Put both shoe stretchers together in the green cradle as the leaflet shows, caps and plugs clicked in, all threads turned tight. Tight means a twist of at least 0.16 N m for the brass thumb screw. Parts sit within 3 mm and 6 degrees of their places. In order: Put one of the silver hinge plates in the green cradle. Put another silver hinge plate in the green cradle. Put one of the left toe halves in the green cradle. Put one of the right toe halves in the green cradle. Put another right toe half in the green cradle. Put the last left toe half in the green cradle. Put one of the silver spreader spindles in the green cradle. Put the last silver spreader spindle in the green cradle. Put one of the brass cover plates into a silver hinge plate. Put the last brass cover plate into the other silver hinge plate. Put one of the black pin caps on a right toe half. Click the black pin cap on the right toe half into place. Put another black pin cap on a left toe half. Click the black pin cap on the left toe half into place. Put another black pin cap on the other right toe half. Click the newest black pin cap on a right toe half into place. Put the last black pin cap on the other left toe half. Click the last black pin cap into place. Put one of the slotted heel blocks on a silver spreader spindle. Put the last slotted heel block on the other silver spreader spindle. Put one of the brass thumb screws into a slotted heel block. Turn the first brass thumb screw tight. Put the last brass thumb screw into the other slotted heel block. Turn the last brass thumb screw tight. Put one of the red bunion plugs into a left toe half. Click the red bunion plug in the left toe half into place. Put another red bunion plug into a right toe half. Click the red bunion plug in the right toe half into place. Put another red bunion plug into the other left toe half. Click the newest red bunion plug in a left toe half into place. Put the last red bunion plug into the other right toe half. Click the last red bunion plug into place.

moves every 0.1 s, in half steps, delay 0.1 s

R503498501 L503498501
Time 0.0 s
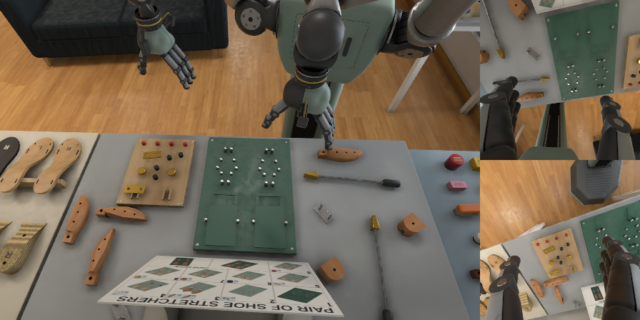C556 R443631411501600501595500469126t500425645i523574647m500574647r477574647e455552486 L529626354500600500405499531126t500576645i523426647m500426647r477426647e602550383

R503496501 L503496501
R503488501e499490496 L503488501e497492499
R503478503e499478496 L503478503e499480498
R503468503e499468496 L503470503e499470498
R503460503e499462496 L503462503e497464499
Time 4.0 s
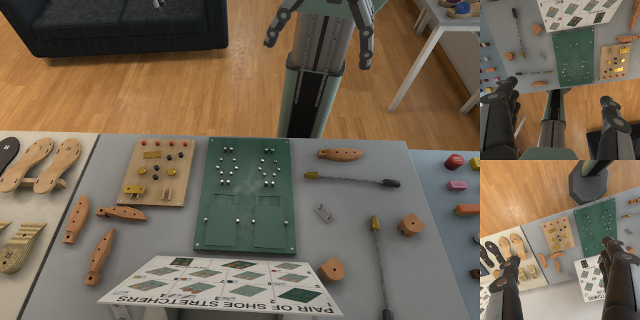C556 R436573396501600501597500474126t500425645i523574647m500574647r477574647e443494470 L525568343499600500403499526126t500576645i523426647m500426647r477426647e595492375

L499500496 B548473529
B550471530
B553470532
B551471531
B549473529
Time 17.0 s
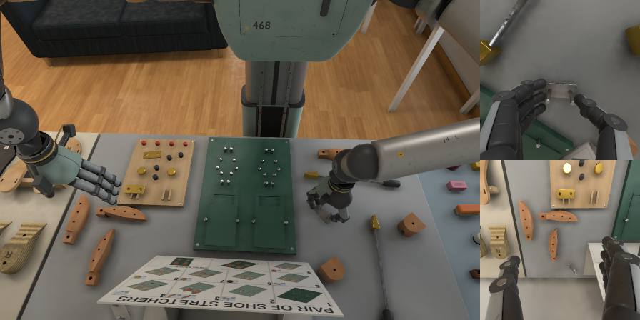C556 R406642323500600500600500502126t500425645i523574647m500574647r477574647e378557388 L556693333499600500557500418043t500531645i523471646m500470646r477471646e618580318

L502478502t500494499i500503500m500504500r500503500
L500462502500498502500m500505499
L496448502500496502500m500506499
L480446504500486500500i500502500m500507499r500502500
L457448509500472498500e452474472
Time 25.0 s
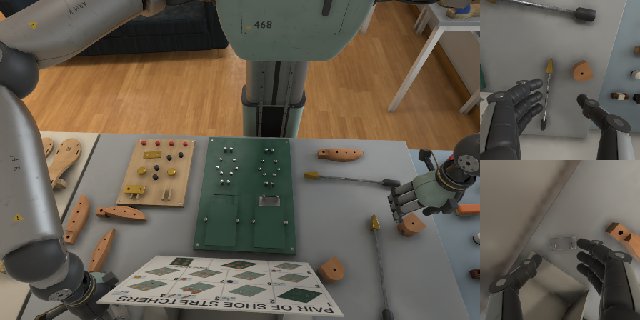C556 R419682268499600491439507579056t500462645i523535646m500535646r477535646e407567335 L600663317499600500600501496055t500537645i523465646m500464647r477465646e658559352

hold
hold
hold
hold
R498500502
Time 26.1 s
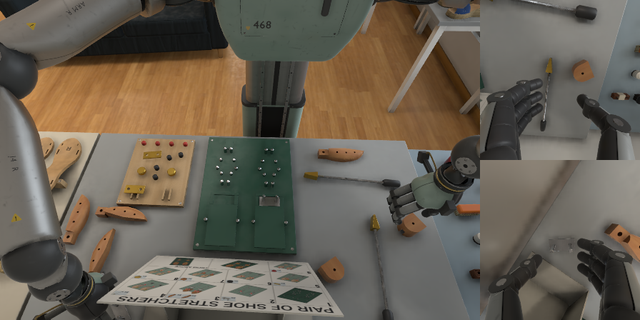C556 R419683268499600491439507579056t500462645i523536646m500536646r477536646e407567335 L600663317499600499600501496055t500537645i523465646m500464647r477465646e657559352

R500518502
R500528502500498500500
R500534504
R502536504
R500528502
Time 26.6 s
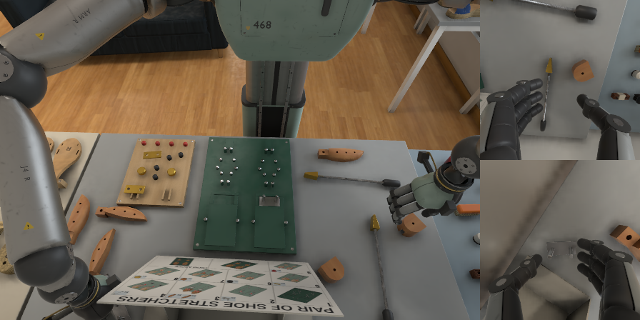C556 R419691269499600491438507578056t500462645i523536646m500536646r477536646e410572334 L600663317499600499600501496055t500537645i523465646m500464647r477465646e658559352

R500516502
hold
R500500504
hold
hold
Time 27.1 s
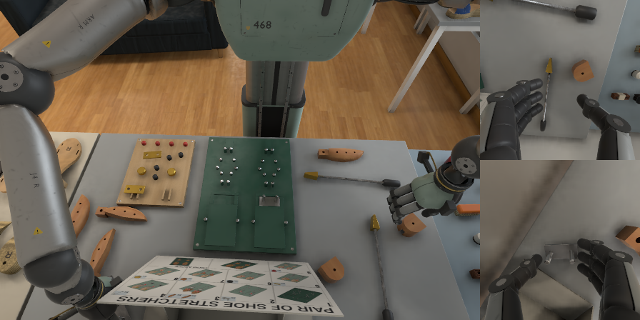C556 R419693269499600491438507578056t500462645i523536646m500536646r477536646e410573333 L600663317499600499600501496055t500537645i523465646m500464647r477465646e658559352

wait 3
Rt500503500i500497500m500497500r500497500
Rt500507500i500493500m500493500r500493500
Rt500510500i500490500m500490500r500490500
Rt500502500i500499500m500499500r500499500
Rt500504499i500499500m500499500r500499500
Rt500505499i500499500m500498500r500499500
R500490502
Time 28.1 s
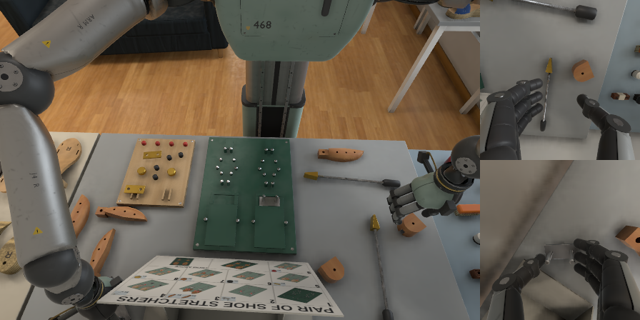C556 R419693269499600491438507578044t500469645i523530647m500531647r477530647e410573333 L600663317499600499600501496055t500537645i523465646m500464647r477465646e658559352

R500474502t500506499i500497499m500496499r500497499
R500458502i500497499m500494499r500497499
R499446506500502500500m500493499
R500438518500508500500i500498500r500498500
R502434534502516498500
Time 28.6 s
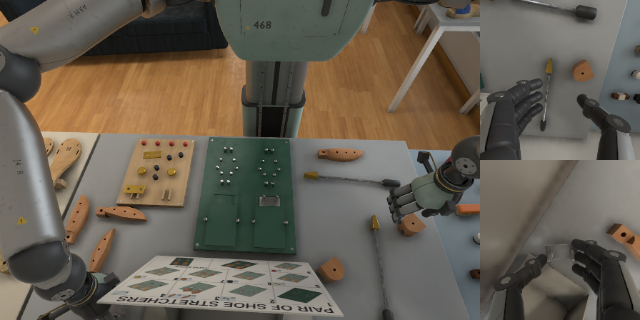C556 R419682270499600490440507580042t500471645i523526646m500531647r477526646e405566337 L600663317499600499600501496055t500537645i523465646m500464647r477465646e658559352

R501444558502530498500t500505499
R503462586504546498500 L499498504
R503480608503558496500
R504492616503562496500
R505498624506566497500
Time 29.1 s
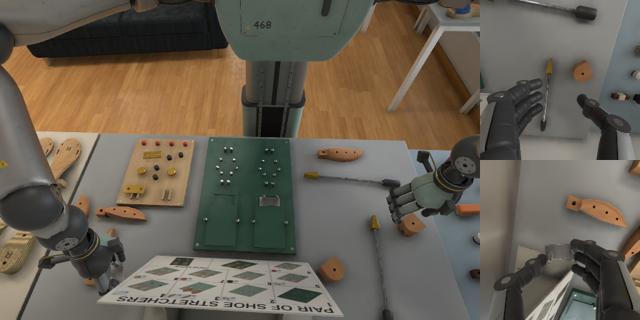C556 R420673294498600493480506598042t500471645i523525646m500531647r477525646e391562354 L600663317499600499600501496055t500537645i523465646m500464647r477465646e658559352

R507500624506568497500e462504565
R517500619504568498500e469500558
R531500617504572500500
R551498603504574500500
R575500589504578501500
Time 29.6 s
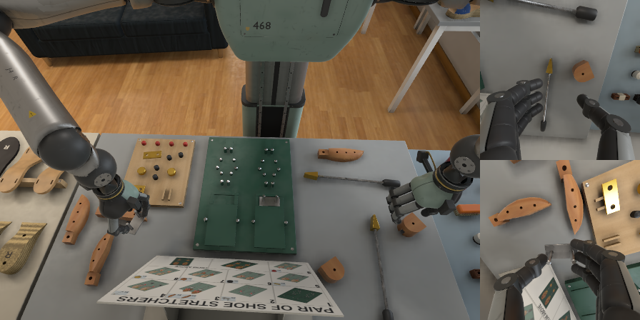C556 R428673326497600499546502589042t500471645i523525646m500531647r477525646e383564369 L600663317499600499600501496055t500537645i523465646m500464647r477465646e658560352

R597500565502574502500
R612500545502572502500e548514412
R617498536502570502500e566516395
R619498534502568504500e579524392
R621500533502566504500e595526392
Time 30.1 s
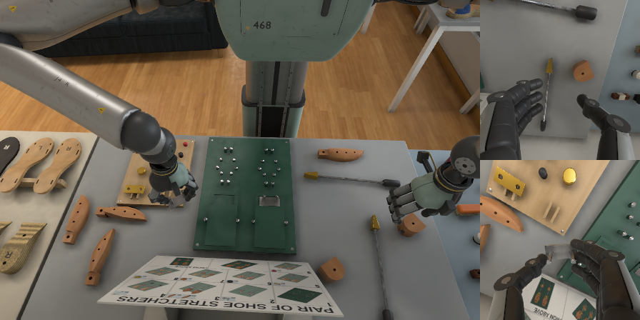C556 R457673339494600505591503541042t500471645i523525646m500531647r477525646e397569346 L600663317499600499600501496055t500537645i523465646m500464647r477465646e657559352

R619502534502566502500e614510395
R600516528500558504500e605516417
R573536521500542504500e582538450
R544548515502526500500i500499500m500492498r500499500e550544480
R515542506500512500500
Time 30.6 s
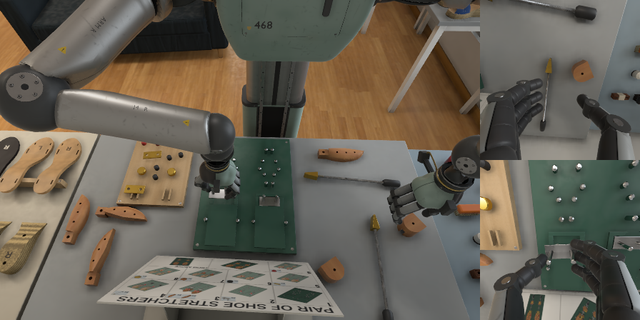C556 R481680345493599509600507497042t500471645i523525646m500531647r477525646e421577327 L600663317499600499600501496055t500537645i523465646m500464647r477465646e657559352

R500526504
R496510502
R498500502500500498500
R500498502
hold
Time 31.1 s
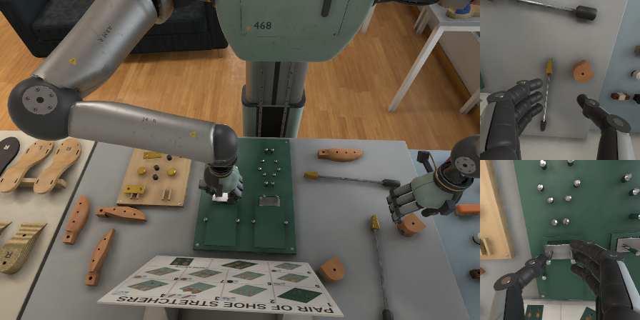C556 R481684345494599509600507495042t500471645i523524646m500530647r477524646e422580327 L600663317499600499600501496055t500537645i523465646m500464647r477465646e658559352

hold
hold
hold
hold
R499504504491500495500
R497510506483498490500
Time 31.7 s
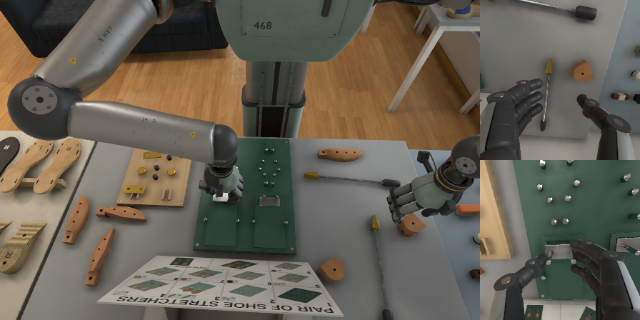C556 R482684345494600508600506495042t500471645i523524646m500530647r477524646e421580328 L600663317499600499600501496055t500537645i523465646m500464647r477465646e658559352

R495516509482498488500 L498498502
R495518509487498492500
R495510507493500495500
R497502504498500498500
R497498504
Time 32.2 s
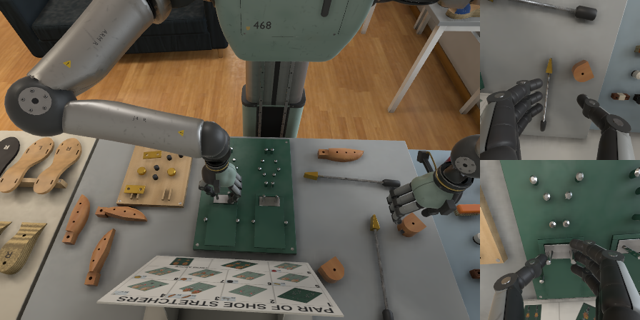C556 R481688346502600497600498496042t500471645i523524646m500530647r477524646e415583333 L600663317499600499600501496055t500537645i523465646m500464647r477465646e658559352

R495498507
R495500507
R497500504
R498500500506500503500
R500502496515500506500
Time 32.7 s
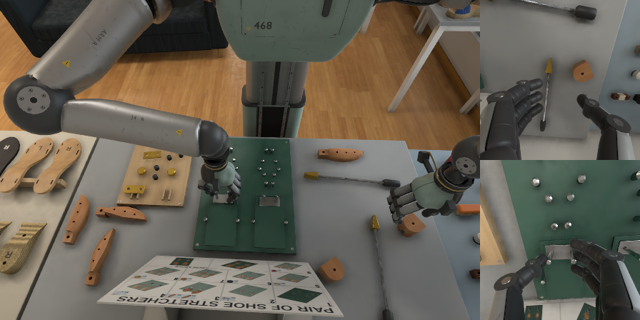C556 R480688347501600497600499496042t500471645i523524646m500531647r477524646e415583332 L600663317499600499600501496055t500537645i523465646m500464647r477465646e658559352

R501504494517500506500
R503504494517500506500
R501502496
R500500498502500502500
R500500502
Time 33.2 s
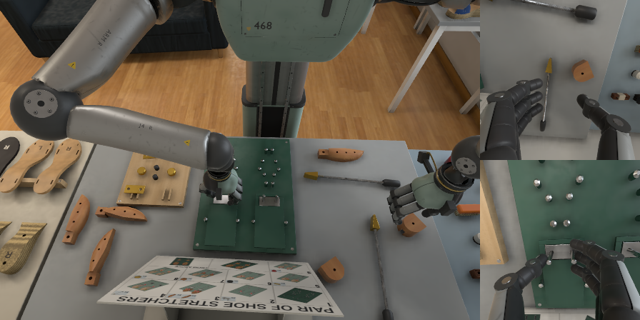C556 R481689345497599510600504496042t500471644i523524646m500531647r477524646e419583329 L600663317499600499600501496055t500537645i523465646m500464647r477465646e657559352

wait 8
R498500502
hold
hold
Rt500502500m500496499
Rt500499500m500499500
Ri500501500m500501500r500501500
Rt500499500
Rt500499500i500502500m500501500r500502500
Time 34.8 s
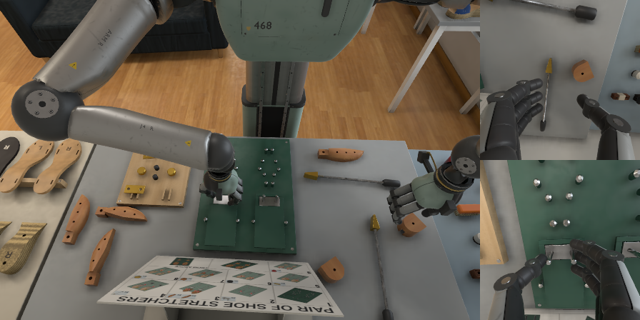C556 R481689345496599510600504497045t500470645i523525646m500533647r477525646e420583329 L600663317499600499600501496055t500537645i523465646m500464647r477465646e658559352

R498500502t500499500i500502500m500501500r500502500
Rt500495500i500506500m500505500r500506500
Rt500493500i500509500m500506500r500509500
Rt500494500i500508501m500505500r500508501
Rm500501500
R498496502t500502501i500499501m500498500r500499501
R498484502t500502500i500498500m500495500r500498500
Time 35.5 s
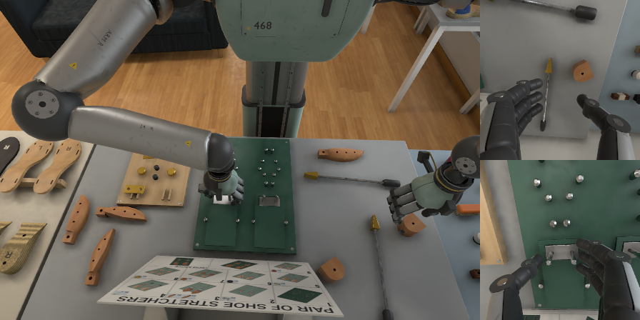C556 R481689345496599510600504497056t500464645i523534647m500538647r477534647e419583329 L600663317499600499600501496055t500537645i523465646m500464647r477465646e658559352

R496468499m500495500
R476452489t500504500i500498500m500498500r500498500
R453448476t500501500i500499500m500499500r500499500e448448520
R423466461498500498500m500498500e429450543
R399488448e413460563
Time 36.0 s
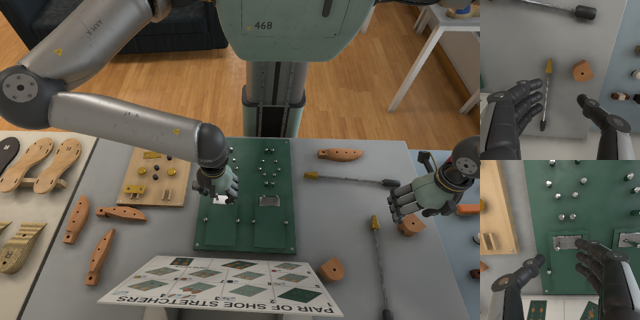C556 R474679341497600509600504497049t500467645i523532647m500534647r477532647e409573335 L600663317499600499600501496055t500537645i523465646m500464647r477465646e658559352

R392498443498500498500m500499500e422474570
R390498441496500499500e434476569
R394500442496500499500e447478561
R392500443496500500500e458482554
R394498442496500500500e467488546
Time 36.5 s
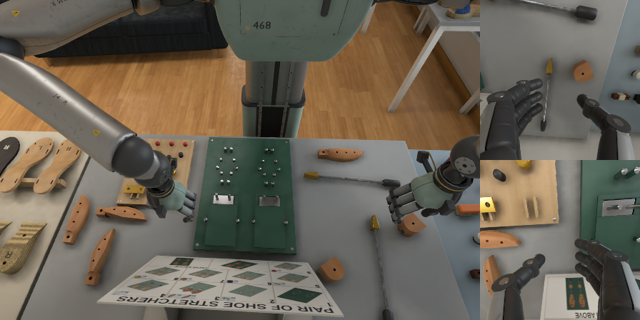C556 R445679325499600506600501496048t500467645i523532647m500532647r477532647e391566353 L600663317499600499600501496055t500537645i523465646m500464647r477465646e657559352

R392498443496500499500e476490537
R392498441496500499500e482490530
R394498442e492496515
R394498442496500500500e497494506
R396500444496500499500
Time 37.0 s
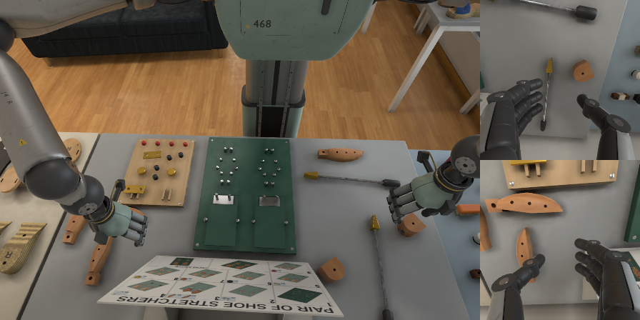C556 R415679308500600503600500496048t500467645i523532647m500532647r477532647e387564360 L600663317499600499600501496055t500537645i523465646m500464647r477465646e657559352

R409508451496500499500
R424516459
R457524475
R485528492
R498518500
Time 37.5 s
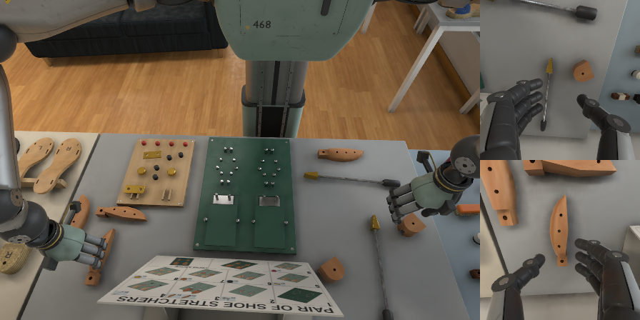C556 R396683297502600501600498497048t500467645i523532647m500532647r477532647e389567356 L600663317499600499600501496055t500537645i523465646m500464647r477465646e657559352

hold
hold
R502498502498500500500
R500498502
hold
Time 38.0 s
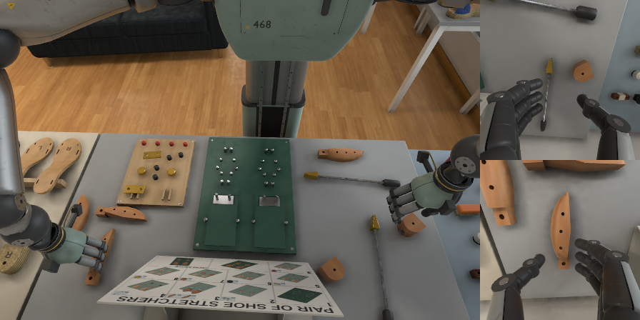C556 R396685297501600500600499497048t500467645i523532647m500532647r477532647e389568357 L600663317499600499600501496055t500537645i523465646m500464647r477465646e657559352

hold
R502498502
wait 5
R502496502
hold
hold
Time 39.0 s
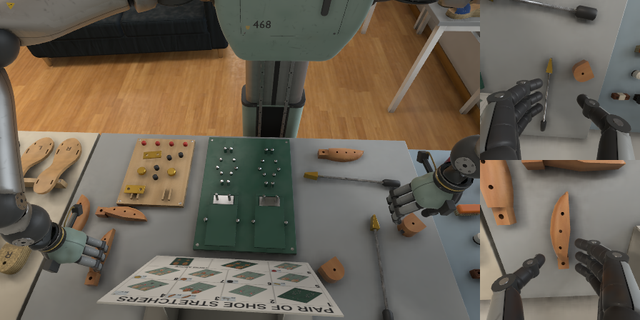C556 R396685297501600500600499497048t500467645i523532647m500532647r477532647e389567357 L600663317499600499600501496055t500537645i523465646m500464647r477465646e657559352

hold
R502514502
R502530504
R502540504
R504542501
R502538502
